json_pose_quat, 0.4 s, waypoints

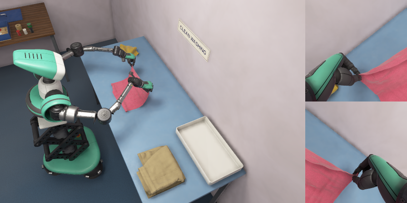R 718 -163 957, 10 0 -99, 99 1 10, 0, tips 13 42 122, 17 50 124, 6 45 63, -10 43 56, -22 42 51. L 720 169 956, 11 0 -99, -99 0 -11, 0, tips 15 -37 126, 17 -50 125, 6 -45 63, -10 -43 56, -22 -42 51. Base. Camera 207 -1276 2320, 28 57 -77, 91 -42 2
{"right": {"position": [0.718, -0.163, 0.957], "rotation": [0.037, 0.703, 0.709, 0.037], "gripper": 0.000, "thumb": [0.013, 0.042, 0.122], "index": [0.017, 0.050, 0.124], "middle": [0.006, 0.045, 0.063], "ring": [-0.010, 0.043, 0.056], "little": [-0.022, 0.042, 0.051]}, "left": {"position": [0.720, 0.169, 0.956], "rotation": [0.038, -0.707, 0.705, -0.038], "gripper": 0.000, "thumb": [0.015, -0.037, 0.126], "index": [0.017, -0.050, 0.125], "middle": [0.006, -0.045, 0.063], "ring": [-0.010, -0.043, 0.056], "little": [-0.022, -0.042, 0.051]}, "base": [0.000, 0.000, 0.000]}

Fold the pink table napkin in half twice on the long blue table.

{"right": {"position": [0.737, -0.163, 0.956], "rotation": [0.055, 0.702, 0.708, 0.055], "thumb": [0.019, 0.069, 0.107], "index": [0.023, 0.021, 0.107], "middle": [0.006, 0.044, 0.064], "ring": [-0.010, 0.042, 0.056], "little": [-0.021, 0.041, 0.052]}, "left": {"position": [0.738, 0.170, 0.955], "rotation": [0.060, -0.706, 0.704, -0.056], "thumb": [0.020, -0.078, 0.105], "index": [0.024, -0.016, 0.104], "middle": [0.006, -0.044, 0.063], "little": [-0.021, -0.042, 0.051]}}
